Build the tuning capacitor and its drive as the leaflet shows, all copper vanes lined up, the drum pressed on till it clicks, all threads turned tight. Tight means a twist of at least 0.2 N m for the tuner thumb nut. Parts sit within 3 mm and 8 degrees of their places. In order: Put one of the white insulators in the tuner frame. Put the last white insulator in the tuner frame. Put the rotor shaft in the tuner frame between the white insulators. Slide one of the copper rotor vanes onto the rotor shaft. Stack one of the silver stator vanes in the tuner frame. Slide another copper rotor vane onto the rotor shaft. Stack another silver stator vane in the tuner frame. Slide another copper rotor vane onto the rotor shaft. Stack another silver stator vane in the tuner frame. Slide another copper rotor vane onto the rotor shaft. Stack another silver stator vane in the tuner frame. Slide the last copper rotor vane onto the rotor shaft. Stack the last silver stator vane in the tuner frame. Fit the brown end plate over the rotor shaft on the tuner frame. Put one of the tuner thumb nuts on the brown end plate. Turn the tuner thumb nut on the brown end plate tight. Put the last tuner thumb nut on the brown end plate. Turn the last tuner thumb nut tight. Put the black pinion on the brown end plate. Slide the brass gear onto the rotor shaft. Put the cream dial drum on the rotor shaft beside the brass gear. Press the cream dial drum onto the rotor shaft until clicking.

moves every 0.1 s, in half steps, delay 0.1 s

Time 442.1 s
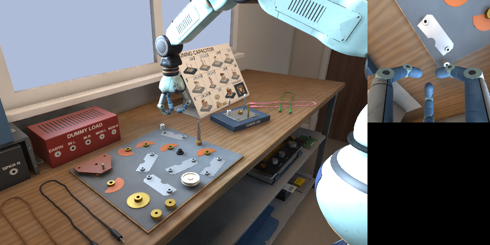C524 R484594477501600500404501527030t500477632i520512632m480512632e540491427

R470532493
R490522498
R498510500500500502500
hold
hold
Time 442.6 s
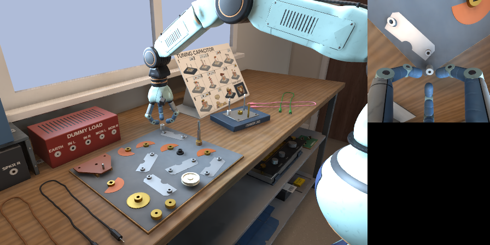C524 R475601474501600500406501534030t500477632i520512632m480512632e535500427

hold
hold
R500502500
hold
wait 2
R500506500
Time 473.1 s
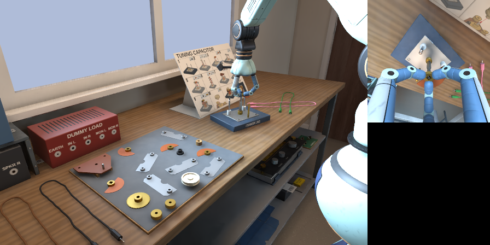C524 R555583494501600500570500571014t500485632i514508632m488507631e576465432

R500512500
R500512500
R500512500
R500510500
R500510500
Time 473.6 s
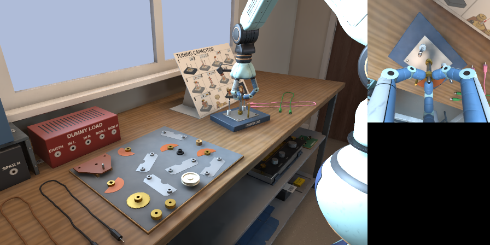C524 R555587494501600500570500571014t500485632i514508632m488507631e576466434

R500510500
R500512500
R500512500
R500512500500498500500t500509495i487491490m512494492
R500510500
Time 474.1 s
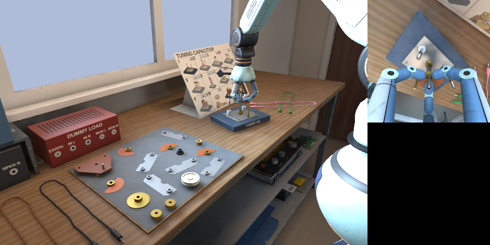C524 R555590494501600500570500571014t500485632i514508632m488507631e575468435

R500510500500498500500
R500510500500496500500
R500512500500496500500
R500512500500496500500
R500510500500494500500
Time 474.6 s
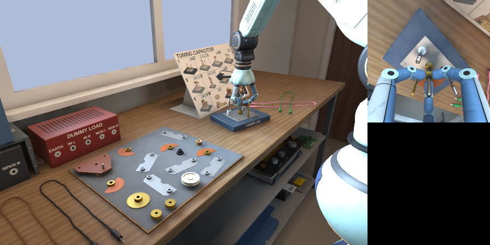C524 R555593494501600500568500573014t500485632i514508632m488507631e575470436

R500510500
R502512500500496500500
R500512500500494500500
R500510500
R500510498500496500500
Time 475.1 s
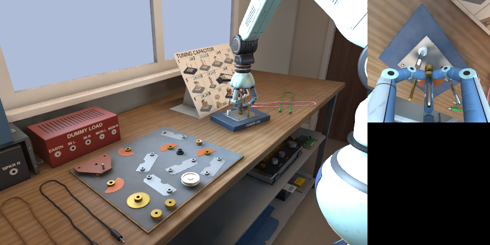C524 R555596494501600500564500577014t500485632i514508632m488507631e574472438

R500512498500494500500
R500512500
R500510500500496502500
R500508500
R502504500500498500500
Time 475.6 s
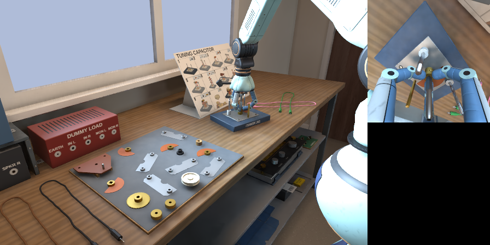C524 R555599494500600500561500579014t500485632i514508632m488507631e574473439

hold
hold
Rt500507496i490493492m508495494
R500500500t500502499i496497498m503498499
Rt500499500i501500500m499500500
Rt500497500i503502500m497502500
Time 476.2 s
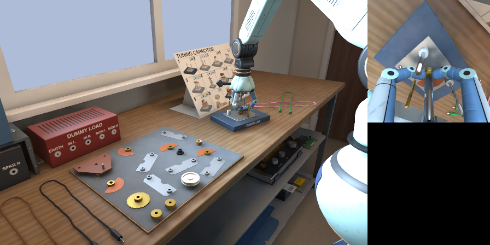C524 R555599494500600500561500580015t500484632i514508632m487507632e574473439

Rt500496500i504502500m496503500
Ri503502500m497502500
hold
R500490500
R500478500t500499500
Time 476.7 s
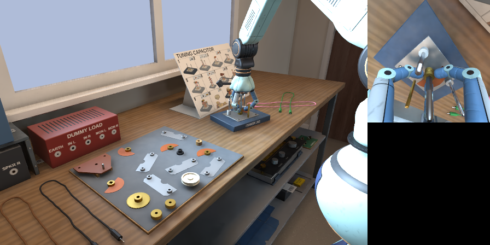C524 R555599494500600500561500579024t500480632i518510632m484510632e574473439

R500454500m499501500
R500432500m498501500
R498420500
R496426498t500502501i498499501m501499501
R478442492500494500500t500502499i497499499m503498499
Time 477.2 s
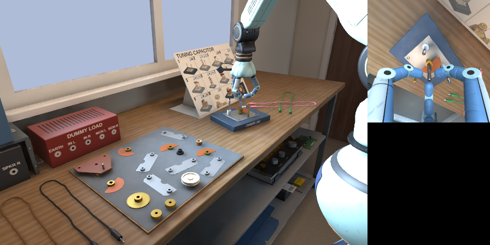C524 R555583494500600500561500579026t500479632i518510632m482511632e576466433

R456464485500486500500t500502500i498500500m501499500
R429486475500464498500i499500500
R409504468500438500500
R409516466498418500500m500500501
R417520468498404500500
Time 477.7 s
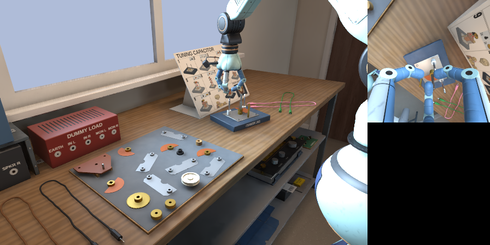C524 R538577487500600500529500596022t500481632i516510632m483509632e571462427

R423522470498400500500
R425524470498400502500
R423524472500400502500
R423526472500400502500
R427526472500402500500
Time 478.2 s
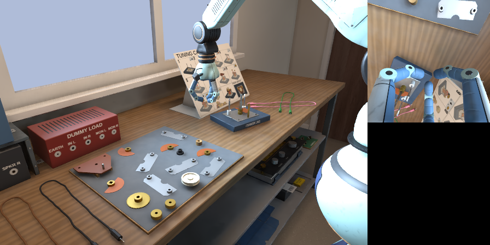C524 R516583479501600500439500579022t500481633i516510632m484509633e560468426

R427526472500402500500
R425526472498400502500
R425526472498398502500
R419528470500402500500
R413532466500408500500
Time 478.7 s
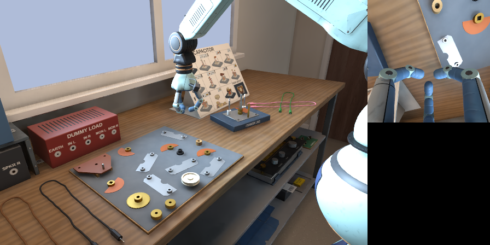C524 R496591471501600500400501496022t500481633i516510632m484509633e548477424

R419536468500430502500
R431540473500456502500
R456536483500478502500
R480528492
R492516498
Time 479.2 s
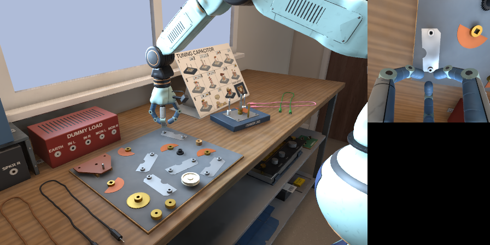C524 R479600464501600500413500451022t500481633i516510632m484509633e537490422

R498508498
hold
hold
hold
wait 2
R500508500
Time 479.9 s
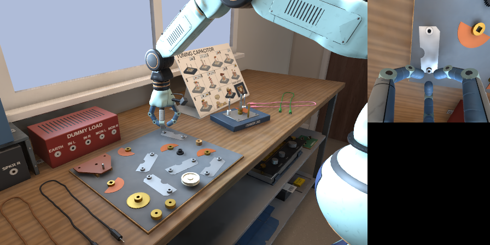C524 R478602464500600500413500451022t500481633i516510632m484509633e536491422

R498516502
R498524502
R498530500500502500500
R500526500
R500516500
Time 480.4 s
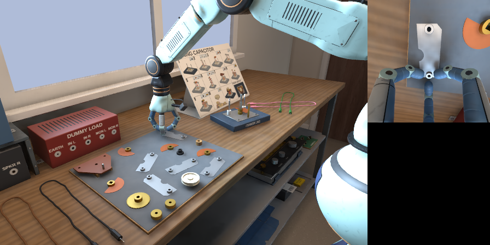C524 R478607464500600500412500452022t500481633i516510632m484509633e535495423

hold
hold
Rt500504501i497498501m505497500
hold
Rt500504501i497498501
Rt500504500i496497500m505497499
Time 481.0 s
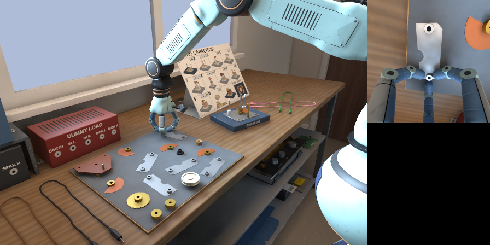C524 R478608464500600500412500452015t500485632i514508632m487508633e534496423

Rt500504500i496497500m505497499
Rt500504500i500500501m500500499
Rt500502498i496498497m505497496
Rt500506495i490495492m511494491
R500506498t500508493i486492489m515492488
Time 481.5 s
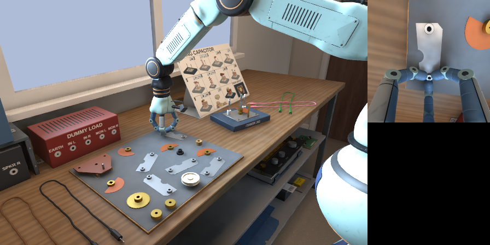C524 R478608465500600500412500452010t500488632i512507632m489506633e535496423

Ri487492490
hold
hold
R502492500i487493491
R504478502
R518460510500504500500
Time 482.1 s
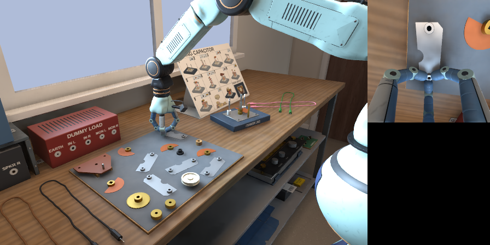C524 R478607464500600500412500452009t500488631i511507631m489506632e535495423

R538446517500510500500
R567440531500528498500
R587444542500548498500
R599446548500568500500
R601448548500586500500
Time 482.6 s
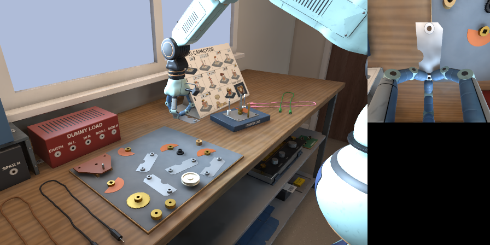C524 R494593472500600500402500478009t500488631i511507631m489506632e544482424

R601448548500594498500
R605448550498598498500
R605456550500596500500
R607464552500596498500
R607478552500596498500
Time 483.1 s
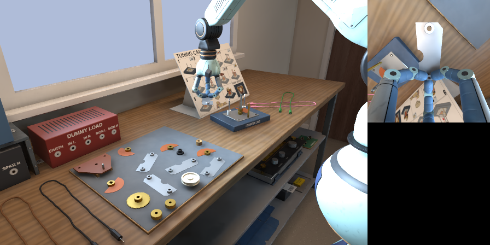C524 R523579486499600500422499563009t500488631i511507631m489506632e561468427

R611488552500596498500
R611494552500584498500
R609500550500570498500
R595506544500548500500
R571510533500524500500
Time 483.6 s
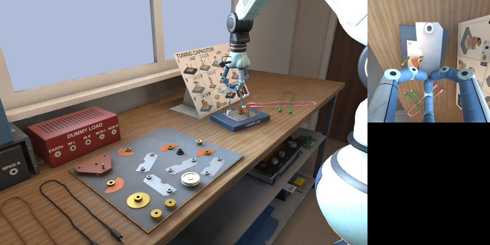C524 R553577500500600499489501599009t500488631i511507631m489506632e575466433

R544514521502510498500
R522516512502504498500
R508512504
hold
hold
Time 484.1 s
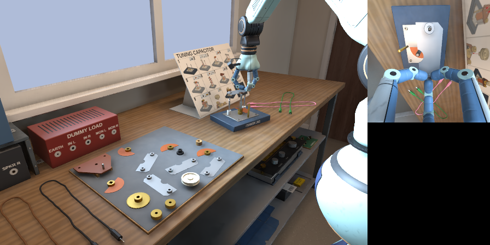C524 R561581504500600500497500600009t500488631i511507631m489506632e580468437

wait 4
R498500500
R496502500504498502500
R496504500506498502500
R500504500
R500508500
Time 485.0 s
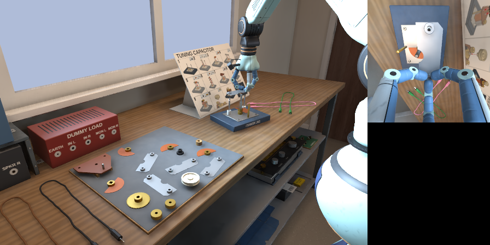C524 R561581504500600502496498600009t500488631i511507631m489506632e579467436

R500510500
R500512500
R500512500
R500510500
R500510500t500508495m515494489
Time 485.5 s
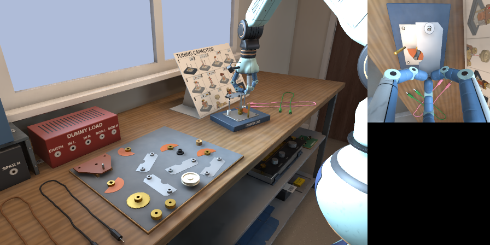C524 R561584504500600503496497600009t500488631i511507631m489506632e579469437

R500512500
R500514498
R500512500
R500510500
R500510500
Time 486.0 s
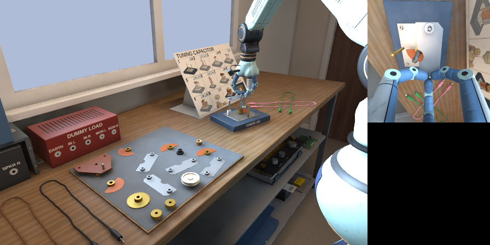C524 R561587504500600503496497600009t500488631i511507632m489506633e579470438

R500512500
R500512500
R500512500
R500510498
R500510498
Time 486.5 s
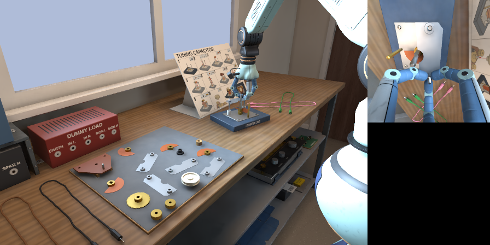C524 R561590504500600503496497600009t500488631i511507632m489506633e578472439

R500512500m516493488
R500512500
R500512500
R500512500
R500510500
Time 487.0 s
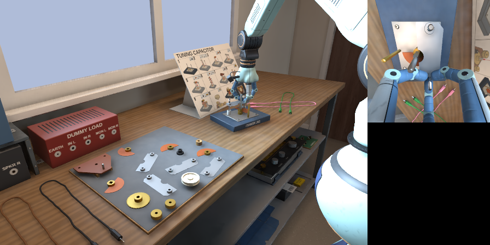C524 R561593504500600503496497600009t500489631i511507632m489506633e578473441

R500510498
R500512498
R500512500
R500512500
R500512498
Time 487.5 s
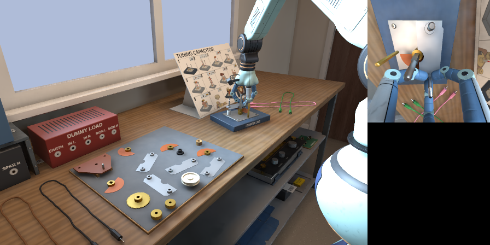C524 R561596504500600503496497600009t500489631i511507632m489506633e578475442

R500510498
R500506500
R500504500
hold
hold
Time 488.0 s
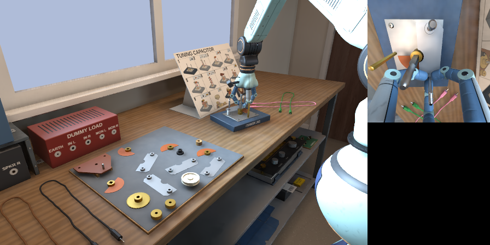C524 R561598504500600503496497600009t500489631i511507632m489506633e577476443

Rt500504497i493496495m509497494
R500500498t500501500i499500500m501500500
Rt500498500i502501500m498501500
Rt500495500i504502500m496502500
R500500500t500495500m496502500
Ri503501500
R500498500t500498500i501500500
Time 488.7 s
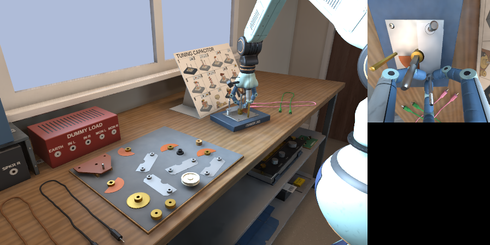C524 R561598504500600503496497600016t500485631i514509632m486508633e577476442

R500490500
R500476500m499501499
R500454502t500499501
R500436502
R498426500t500499501i500500501
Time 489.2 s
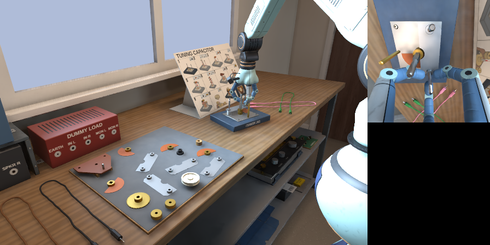C524 R561593504499600503496497600020t500483632i516509632m484509632e578473440

R494430496t500494501i505503501m495503501
R480444484
R463468467498502500500t500495500m496502500
R441486447500508500500
R425498432500514500500
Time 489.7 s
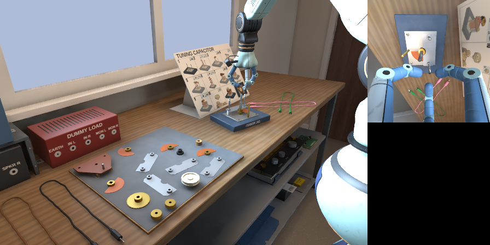C524 R557577500499600503497497600030t500477633i520512633m480512633e578464432

R416508424498522500500
R412516420498528500500
R412520420498532500500
R410524420498534500500
R414528422498532500500
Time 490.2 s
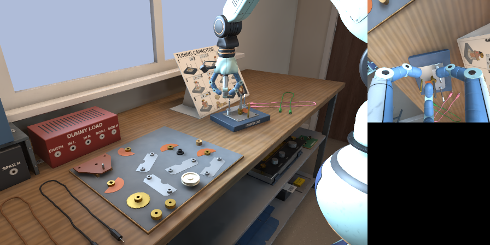C524 R534579479501600502519498598032t500476633i520512633m479512632e568460423

R414530422498534502500
R416530424498534502500
R414532420498534502500
R414532422498534502500
R416532424498532502500
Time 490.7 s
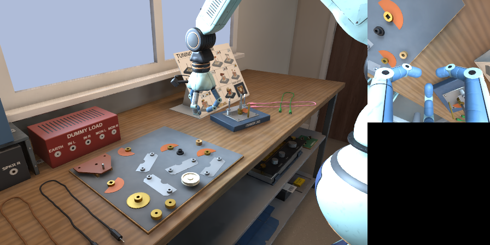C524 R510587458501600501549499587032t500476633i521512633m479512632e555464416

R416532424500526502500
R420532428500520502500
R433534437498514502500
R453536455
R471532475500502502500
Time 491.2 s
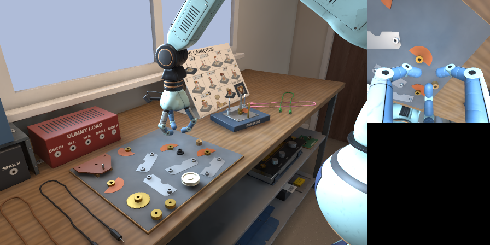C524 R489596438501600500567499574032t500476633i521512633m479512632e541472409

R488522490
R498512498
hold
R500502500
R500500500
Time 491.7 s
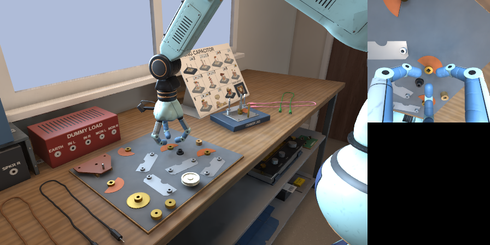C524 R485601434500600500568500573032t500476633i521512633m479512632e537476408

hold
hold
hold
R500508500
R502516498
R502524498
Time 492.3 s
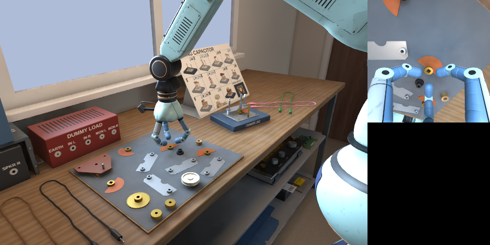C524 R485603434500600500568500573032t500476633i521512633m479512632e537476409

R502530500
R500526500
R500516500
hold
hold
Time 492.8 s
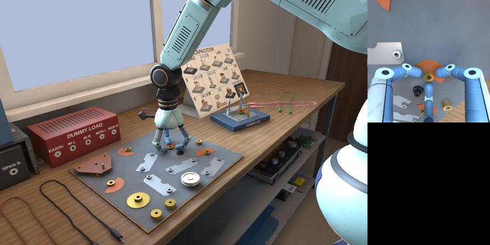C524 R485608434500600500568500573031t500476632i520512632m479512632e535480410

Rt500506500i496498500m504498500
hold
Ri496498500m504498500
Rt500503500i496498500m504497500
Rt500503500m504497500
Ri497498501m504497500
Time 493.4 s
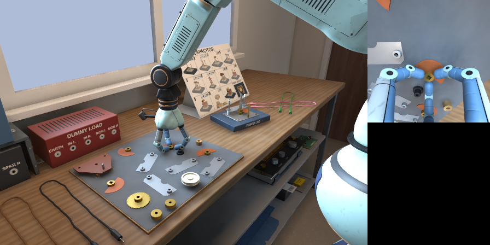C524 R485608434500600500568500573021t500482632i516509632m484510633e535480410

Rt500498501i501500501m504498500
Rt500499500i500499500m501500500
R500504500t500503498i495497497m505497496
Rt500508495i490494493m510495492
Rt500511494i486492491m513493490
hold
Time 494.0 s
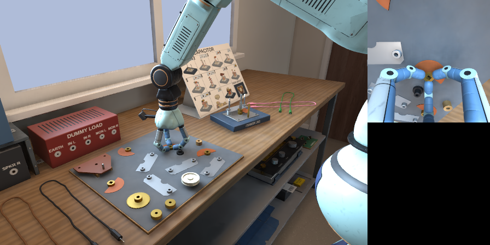C524 R485608434500600500568500573015t500484631i514508631m487507632e535480410

Rt500509495
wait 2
R500490500
R502478502
R514462514500502500500
R533450529500508500500
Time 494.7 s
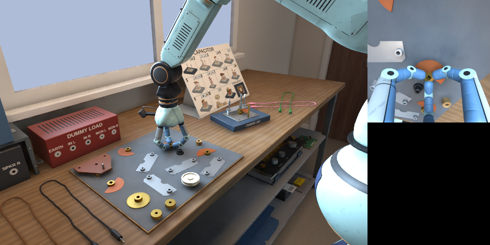C524 R486605435500600500568500573014t500484632i514508632m488507632e536479409

R557450547498522498500
R573456564498538498500
R584460572500556500500
R590462576502570500500
R592462578502578498500
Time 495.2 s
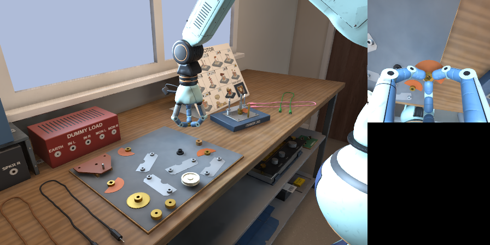C524 R504593450499600500589501545014t500484632i514508632m488507632e548468414

R590462576500578498500
R588462574500578498500
R588462574500578498500
R588464576500580498500
R590466578502578498500
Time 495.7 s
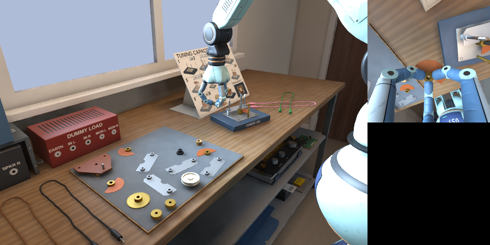C524 R529582471500600499596500472014t500484632i514508632m488507632e564461420

R590472578502570498500
R586482572500556498500
R575494562500538498500
R559504551502520498500
R537512533502508498500
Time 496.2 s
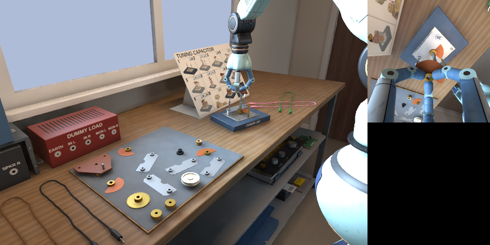C524 R551577491500600499568500427014t500484632i514508632m488507632e575461428

R516516516
R506510506
R502504500
Ri488492490m512493491
hold
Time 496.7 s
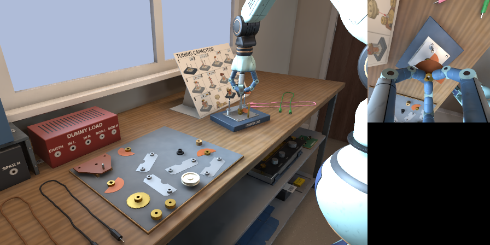C524 R555580494501600500567500426014t500484632i514508632m488507632e577463431

hold
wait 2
R498502500
R496502498
R496502498500502500500
R496504498
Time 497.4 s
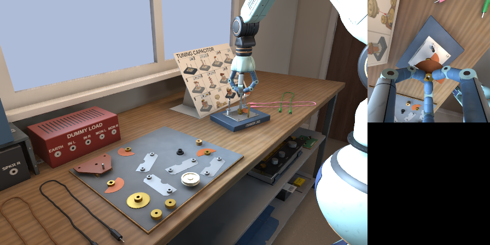C524 R555580494501600500567500426014t500484632i514508631m488507632e577463431

R498504500
R500506500
R500508500
R500510500
R500510500t500509494i488491490m511492492
